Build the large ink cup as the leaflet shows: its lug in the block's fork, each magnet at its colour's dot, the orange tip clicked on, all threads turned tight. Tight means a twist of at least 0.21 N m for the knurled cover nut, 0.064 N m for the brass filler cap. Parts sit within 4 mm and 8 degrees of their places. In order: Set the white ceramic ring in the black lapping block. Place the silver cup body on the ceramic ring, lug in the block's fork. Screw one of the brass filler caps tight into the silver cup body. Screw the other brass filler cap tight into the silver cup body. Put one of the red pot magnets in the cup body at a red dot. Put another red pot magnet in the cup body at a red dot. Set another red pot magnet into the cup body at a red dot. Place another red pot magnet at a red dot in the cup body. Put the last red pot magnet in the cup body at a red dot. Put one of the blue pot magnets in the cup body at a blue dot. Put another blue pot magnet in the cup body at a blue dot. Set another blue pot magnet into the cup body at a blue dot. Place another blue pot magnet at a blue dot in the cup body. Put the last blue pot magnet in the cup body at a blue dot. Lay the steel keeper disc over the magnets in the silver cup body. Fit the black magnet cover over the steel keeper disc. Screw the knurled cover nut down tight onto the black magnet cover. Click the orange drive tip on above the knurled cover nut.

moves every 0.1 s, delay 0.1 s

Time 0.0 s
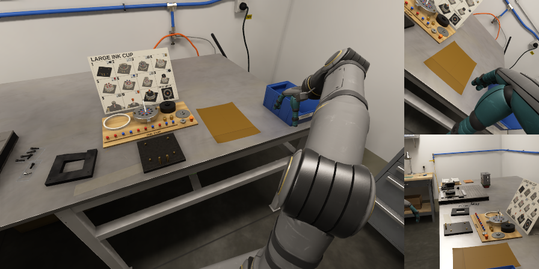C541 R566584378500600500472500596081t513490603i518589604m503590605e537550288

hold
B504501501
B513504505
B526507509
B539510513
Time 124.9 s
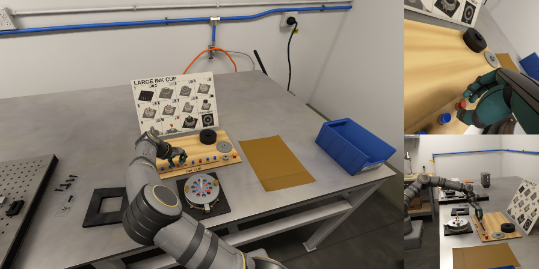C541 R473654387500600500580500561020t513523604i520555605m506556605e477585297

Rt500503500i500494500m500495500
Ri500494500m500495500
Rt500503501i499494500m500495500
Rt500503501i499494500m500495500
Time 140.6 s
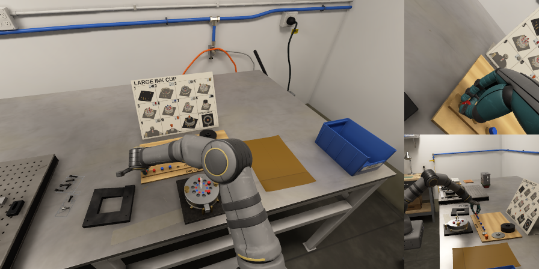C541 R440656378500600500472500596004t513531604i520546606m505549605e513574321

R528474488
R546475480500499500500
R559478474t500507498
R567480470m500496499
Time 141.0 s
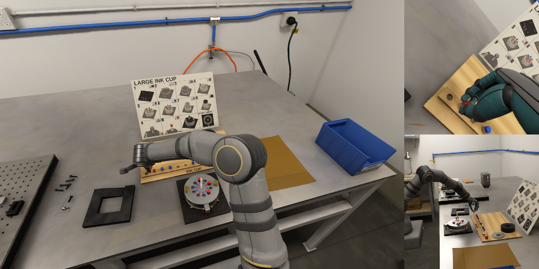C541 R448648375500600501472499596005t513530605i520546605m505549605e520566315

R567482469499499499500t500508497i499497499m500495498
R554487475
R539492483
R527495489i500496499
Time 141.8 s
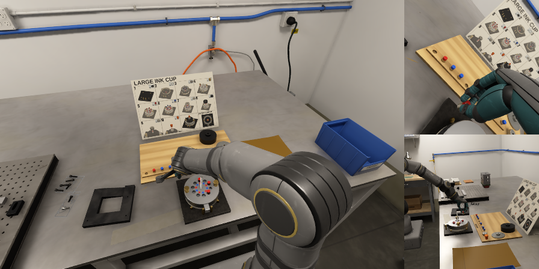C541 R478639361500600500470500595004t513531604i520545605m505549605e528549283

R532504487500499500500
R530510488
R520514493t500506498
R509514497t500507498
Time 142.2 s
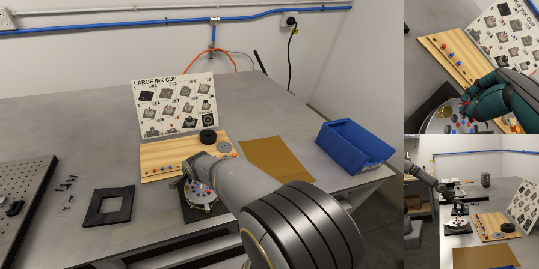C541 R489640356500600500469500595004t512530605i520546605m505549605e523548273

R503509500
Rm500495498
Ri499498499
hold
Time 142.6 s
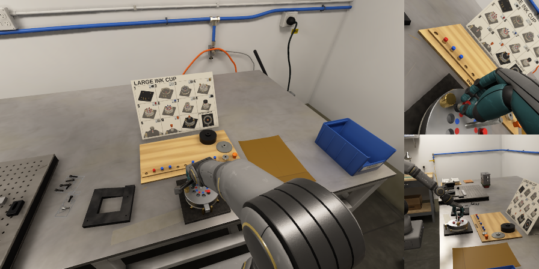C541 R491644355500600500469500595004t512531604i520546605m505549605e524548274

hold
R501502500t500507498
R501504500
R501507500
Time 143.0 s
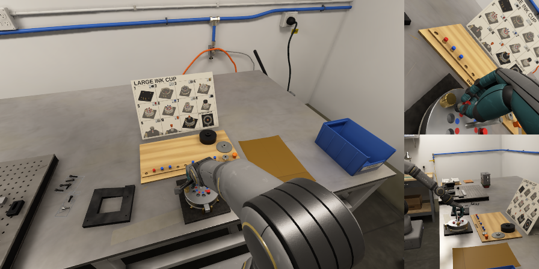C541 R491644355500600500469500595004t512531604i520546605m505549605e524548274

R500507501
R500507501
R500506501t500505498m500496498
Rt500502500i500499500m500499500
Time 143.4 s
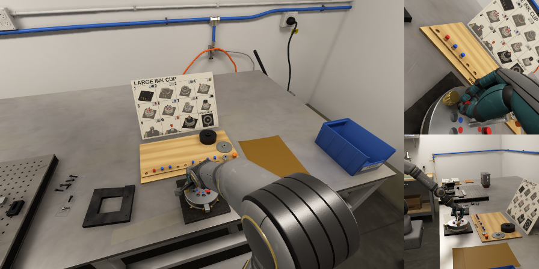C541 R491646355500600500469500595004t512531604i520546605m505549605e524548276

Rt500499500i500501500m500501500
Rt500499500i500502500m500501500
Rt500498500i500502500m500502500
Rt500498500i500503500m500503500
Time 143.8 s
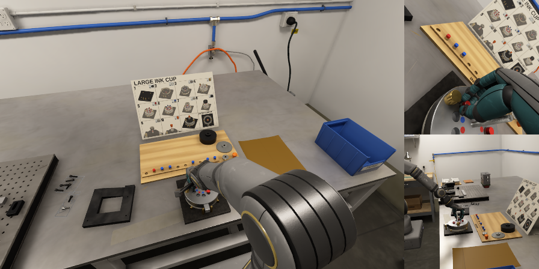C541 R491647355500600500469500595007t512529605i520547605m505551606e524549277

Rt500496500i500504500m500504500
Ri500504500m500502500
hold
Ri500502501
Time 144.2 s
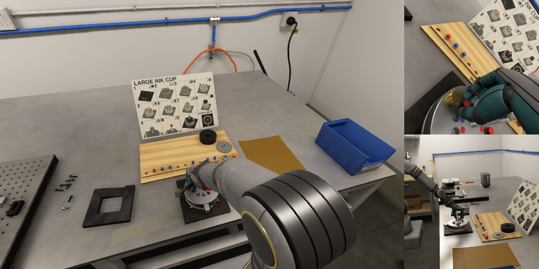C541 R491647355500600500469500595014t512526605i520551605m505554606e524549277

Rt501500500
Ri500501500
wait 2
R501496501
R499489501t500498500i500502500m500502500
R492481506500495500500t500497499i500503500m500503499
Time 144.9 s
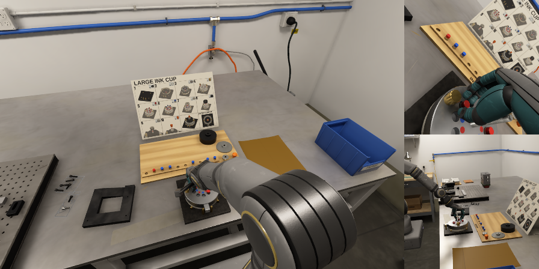C541 R491647355500600500469500595016t513525605i520553605m505554606e524549277

R482477512500490500500
R467486523500481500500t500498500m500501500
R455498532500474500500e521510558
R447508538500469501500e521520576
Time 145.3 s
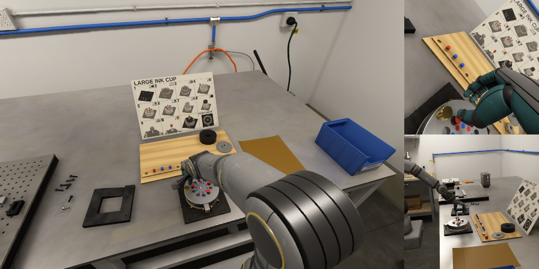C541 R485641359501600500459500591021t513523604i520556605m505557605e526549279

R444513539500467501500
R443513539500467501500
R444513539501468501500
R450512535501471501500
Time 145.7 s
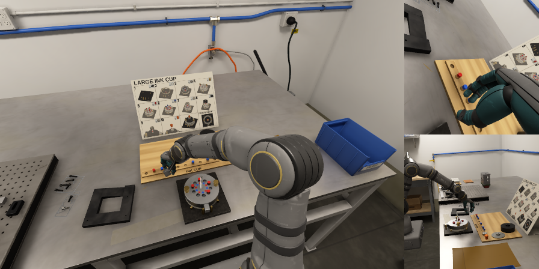C541 R466644372501600499428501569022t513522605i520556605m505556605e532557305

R458511529501476501500
R474512519501484501500
R487512510
R496509503
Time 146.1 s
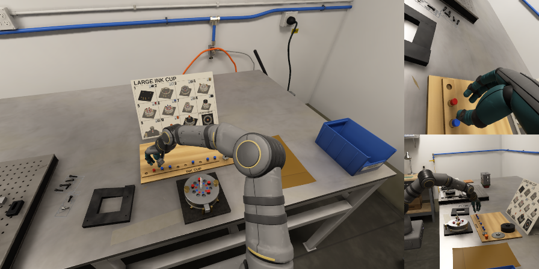C541 R451648382501600500410501544022t513522605i520556605m505556605e530574324

hold
hold
hold
hold
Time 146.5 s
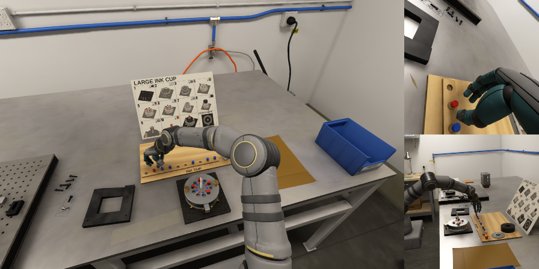C541 R449651383500600500409500542022t513522605i520556605m505556605e529576325

R500501499
R500504497
R499508494
R499511493t500503500i500498500m500497500
R499511495t500506500i500495500m500495500
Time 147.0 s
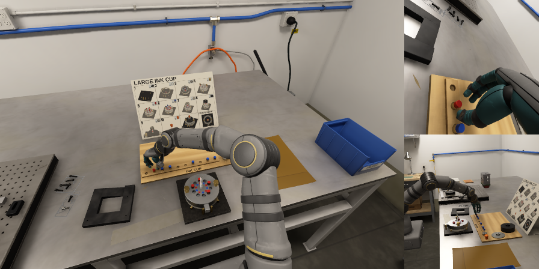C541 R449652381500600500409500542022t513522605i520556605m505556605e529576325

R499509498m500495500
R500505500t500505500i500495500m500494500
Rt500505500i500495500m500494500
R501500500t500505500i500495500m500494500
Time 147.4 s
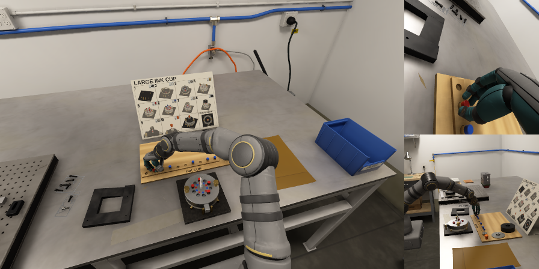C541 R449656380500600500409500542009t513528605i520551605m505550606e528576326

Rt500503500i500495500m500498500
Rt500502499i500497500m500498499
Rt500506498i499498499m500496498
Rt501510496i499497498m500494497
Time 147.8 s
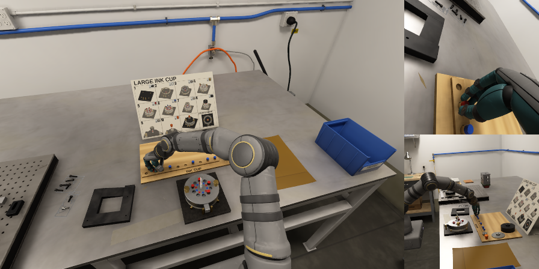C541 R449655380500600501409500542006t513529605i521547606m505548606e528576326

Rt501507498i499499499m500496498
Ri499498499
hold
R500494500t500506498
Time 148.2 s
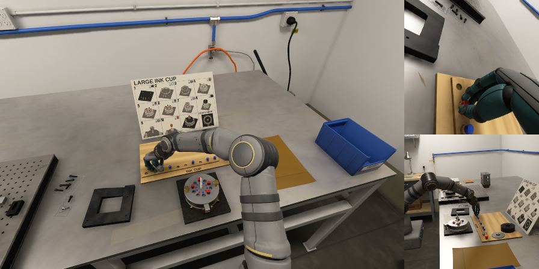C541 R449656380500600500409500542005t513530604i520548605m506547606e528576326

R502488499500499500500
R509479494500496500500
R519474487500491500500
R534473477499484500500
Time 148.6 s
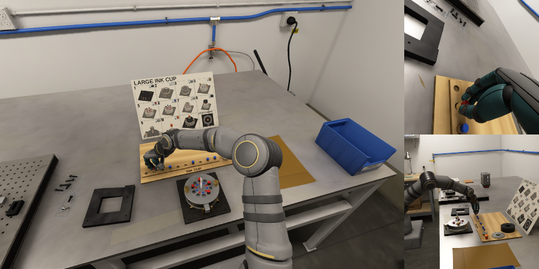C541 R450651379500600501408500540005t513530604i520548605m506547606e530575325

R547475468499478500500t500507498m499496498
R554477463499474500500t500508498i500497499m499495498
R557477461500472500500t500509498
R557477460500472500500e556504475
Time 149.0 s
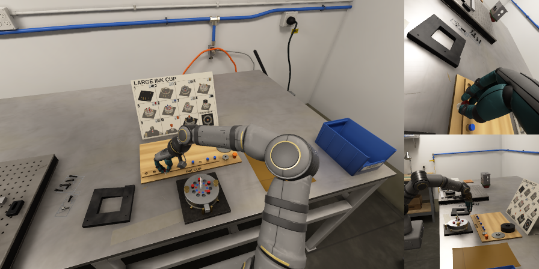C541 R464643370500600500402500519005t513530604i520548605m505547606e546571319

R557478460499472500500e552507473
R557481460499472500500
R555487462499473500500
R544504470499478500500
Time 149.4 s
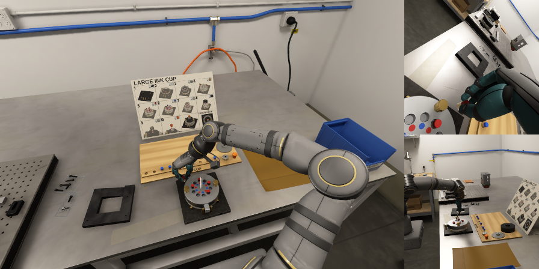C541 R486635355500600501402500482004t513531605i520547605m505548606e564573310

R531521479499484500500
R516527489
R507522495499496499500t499506498
R502513499t499505498i499498499m500496498
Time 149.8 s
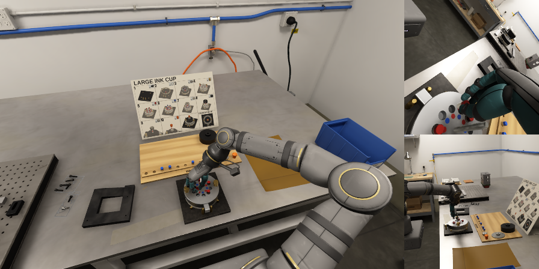C541 R496640348499600501406500466004t513531605i520547605m505548606e573577305

hold
hold
Rt499506498
hold
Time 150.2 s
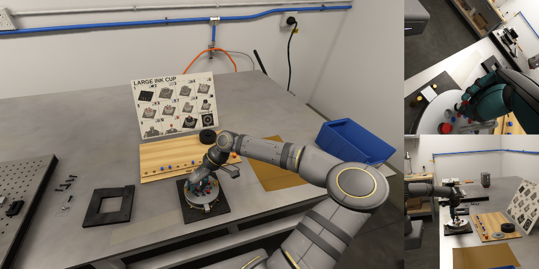C541 R496644348500600500407500464005t513530605i520547605m505547606e573578306

hold
R499502500
R499504501
R499506501
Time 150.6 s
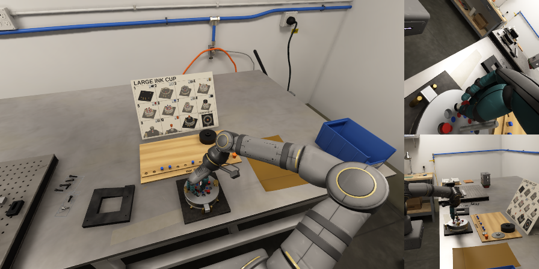C541 R496644347500600500407500465005t513530604i520547605m505548606e573578306

R500507501
R500507500t499507498
R500506500t499505499m500497499
Rt500502500i500499500m500499500
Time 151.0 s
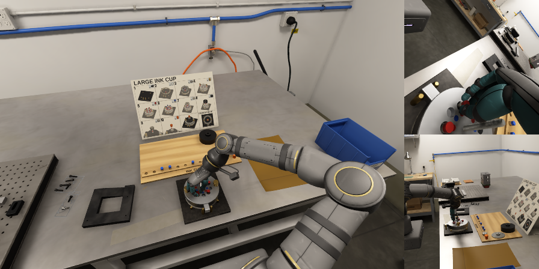C541 R496647348500600500406500465005t513530604i520547605m505548606e573578307

Rt500499500i500501500m500501500
Rt500499500i500502500
Rt500498500i500502500m500502500
Rt500498500i500503500m500503500
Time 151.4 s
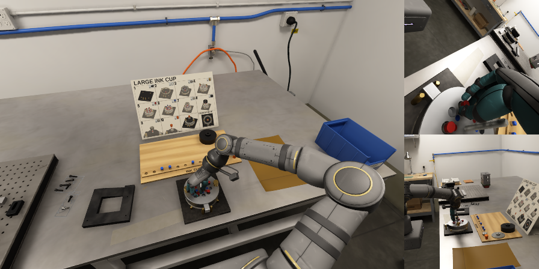C541 R496647348500600500407500465008t512529605i520549605m505549606e573579307

Rt500496500i500504500m500504500
R500500500i500503500m500504499
hold
Ri500501500
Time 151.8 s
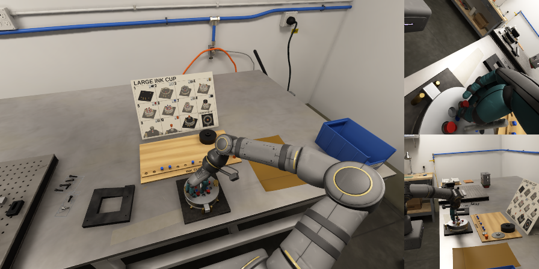C541 R496647348500600500407500465015t512525605i520553605m505553605e573579307

Rt500500499
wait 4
R500493500
R500485500t500497500i500503500m500502500
R499471499
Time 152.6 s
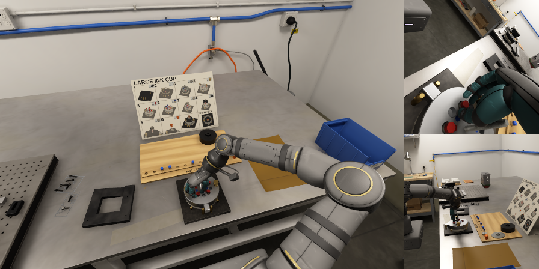C541 R496647347500600500407500465016t512525604i520553605m505554605e573579307

R498460495m500502500
R492453484
R487456479
R485475502499502500500
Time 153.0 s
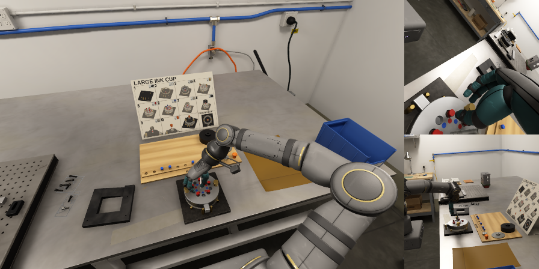C541 R495634345500600501406500465022t512522604i520556605m505556605e573574303

R487495536499503500500
R491508563499504501500
R495513573500504500500
R497515575501504500500
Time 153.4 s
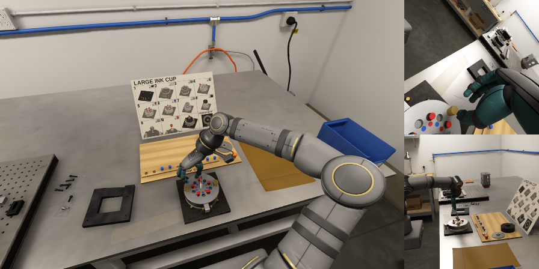C541 R490629353500600500405500467022t512522604i520556605m505557605e567574308

R498516575501503500500
R498520574501503500500
R498524569501503500500
R499534554501503499500
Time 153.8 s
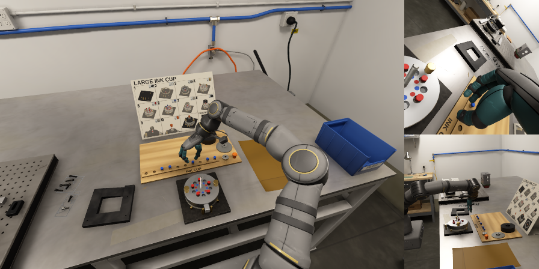C541 R489633376499600499404499471022t512522604i520556605m505557605e556584324

R500541536501503499500
R500538519
R501528509
R501515503
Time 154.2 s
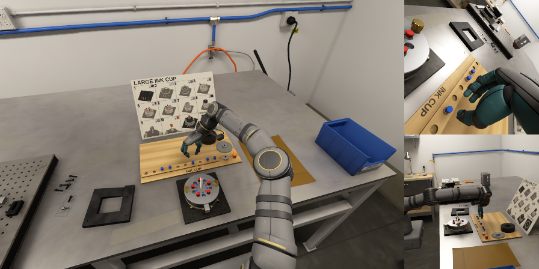C541 R489647394500600499403500474022t512522604i520556605m505557605e545595333

hold
hold
R500500500
hold
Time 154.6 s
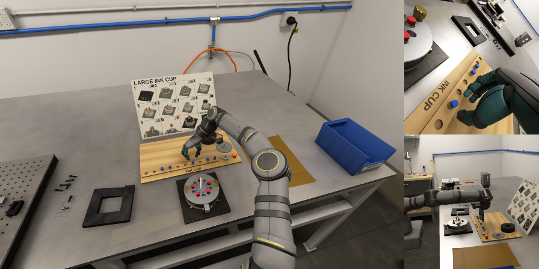C541 R489650395500600500403500474022t512522604i520556605m505557605e545597333

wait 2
R501502498e505503499
R502504495
R503508493
R502511493t500502500i500498500m500497500
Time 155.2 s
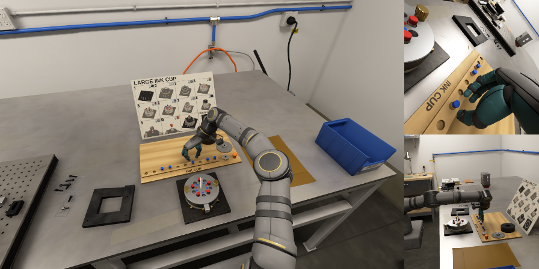C541 R489651394500600500403500474022t512522604i520556605m505557605e547597333

R502512495t500504500i500496500m500495500
R501510497i500496500m500495500
R501506499t500503500i500496500m500495500
Rt500503500i500496500m500495500
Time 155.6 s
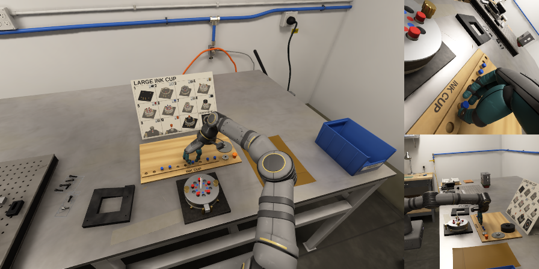C541 R489655392500600500403500474014t512525604i520553605m505552605e549598333

Ri500496500m500495500
R500500500t500503500i500495500m500495500
Rt500503500i500495500
Rt500499500i500495500m500500499
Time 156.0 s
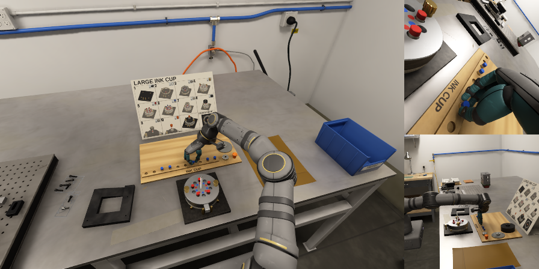C541 R490656392500600500403500474007t513527604i520548605m505547606e549598333

Rm500501499
Rt501504499i499499499m500497499
Rt501508498i499499499m500495499
R500498500i499500499m500496499
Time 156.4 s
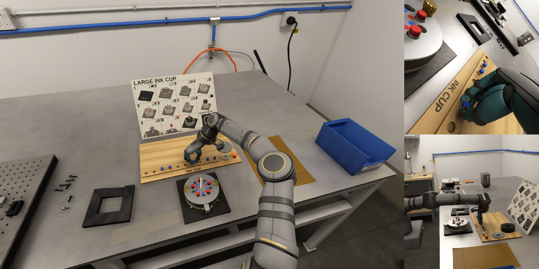C541 R489656392500600500403500474006t513527604i520545605m505547605e549598333

R500493500i499499499
R501484500t500505499i499498499m499496498
R501470498500499500500
R501457496500497500500
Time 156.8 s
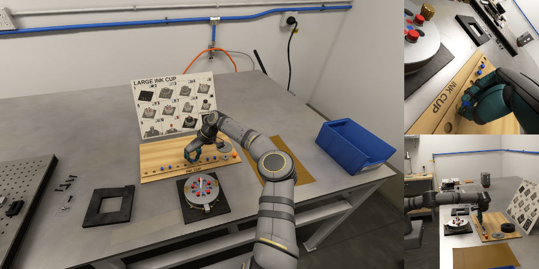C541 R490653392500600500403500474005t513528604i520546605m505546606e549597332

R503448490500494500500
R505445482500490500500
R508447470501483501500m500496498
R511453458501475501500t500506498m500495498e514478484
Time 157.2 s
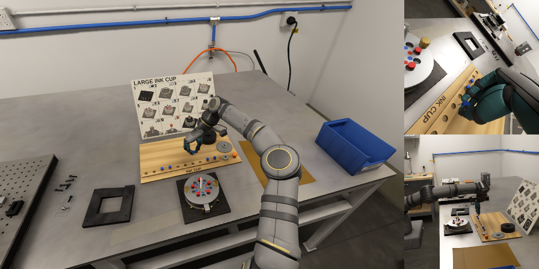C541 R491635388500600501406500466005t513528604i520546605m505546605e549590330

R514465445501468501500t500507498i500497499e521481481
R517477435501462501500e526484478
R519488429501458501500e529487476
R520496425501456502500t499507498e529490476
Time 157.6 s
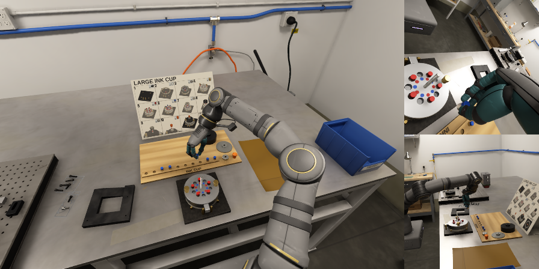C541 R496623369498600503426500433005t513529604i520546605m505546606e556582323

R520500425501455502500e527494477
R519505431500456502500
R511516462500464501500
R502529496499475501500
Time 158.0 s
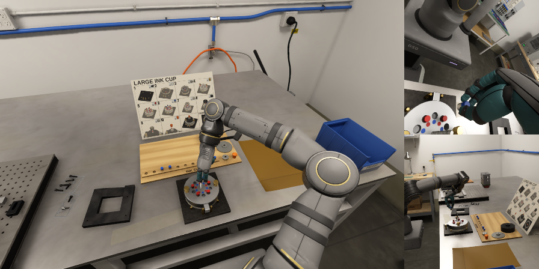C541 R502624344494600503469501405005t512529604i520545605m505546606e565579315

R496542514
R496548514499494500500t500506498i499499500
R498542507500498500500t500507498i499498500m500494497
R499530503
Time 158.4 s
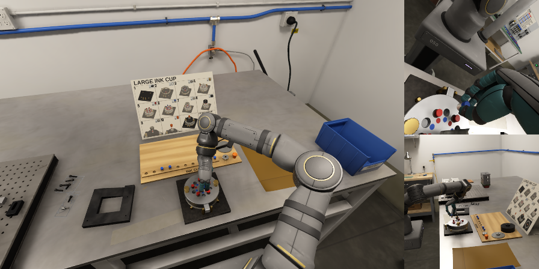C541 R502638346493600501486500401005t512529604i520546605m505546606e564585320

R500516501
Rt499506498i500498499
Rt499504499i500499499m500495497
hold
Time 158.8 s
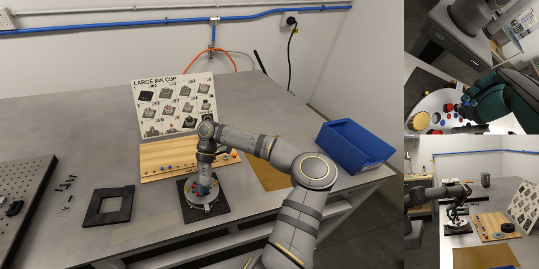C541 R501644347493600501486500401005t512528604i520545605m505546606e564588322

hold
R500502500
R500504499
R500506499
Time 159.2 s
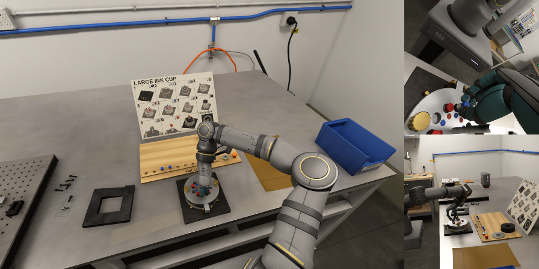C541 R501644347493600501486500401005t512528604i520545605m506546605e564588322

R500507500
R500507500
R500506500t500504499i500500501m499496498
Rt500501500i500500501m500499500
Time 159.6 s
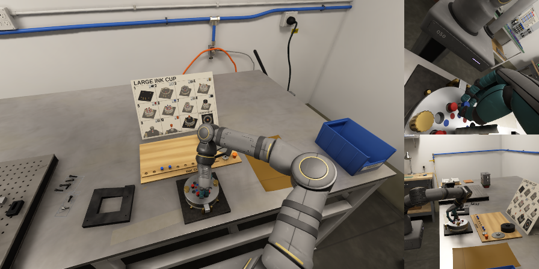C541 R501647347493600501486500401005t512528604i520545605m506546605e564589322

Rt500499500i500500499m500501500
Rt500499500i500501499
Rt500498500i500502500m500502500
Rt500498500i500503500m500503500
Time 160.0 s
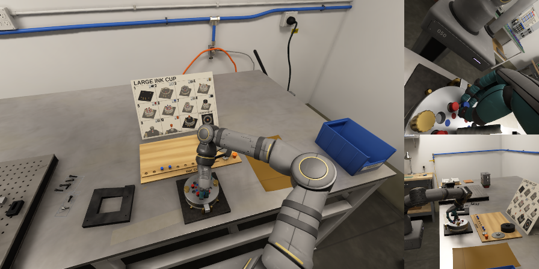C541 R501647347493600501486500401008t512526605i520546605m506547606e564589322

Rt500497500i500504500m500504500
Rt500499500i500505500m500505500
hold
Rt501501500i500503500
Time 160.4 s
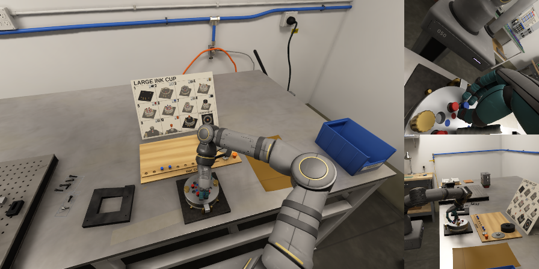C541 R501647347493600501486500401015t512524605i520551605m506552606e564589322

hold
hold
R500494501
R500487500t500498500i500503501m500503500
R500474499t500497500
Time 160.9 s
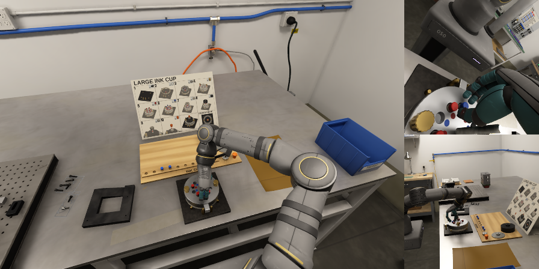C541 R501647347493600501486500401016t513525605i520553605m506553606e564589322

R502463496i500503500
R504455487
R503455480500502500500e508482483
R490473489499511499500
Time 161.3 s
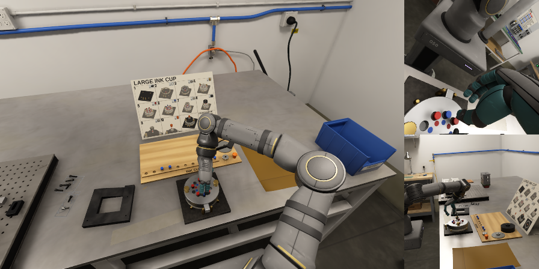C541 R502633344493600502485501401022t513522605i520556605m506556606e564584319

R474495505499522499500
R460512527498529498500
R454518540499532499500
R452520548499532499500
